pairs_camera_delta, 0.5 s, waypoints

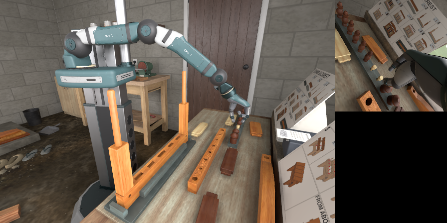R 340 41 784, 2 94 35, 99 3 -15, 14, tips 15 26 124, 15 67 125, 6 44 75. Base. Camera 1199, -2 -94 -34

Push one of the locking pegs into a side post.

position x=+1 y=+41 z=+15 rotation rx=-0.4 ry=-0.2 rz=-0.3 grip=-1 thumb thumb_x=+0 thumb_y=+0 thumb_z=+0 index index_x=+0 index_y=-1 index_z=+0 middle middle_x=+0 middle_y=+0 middle_z=+0 | base forward=+0 left=+0 turn_left=+0.0
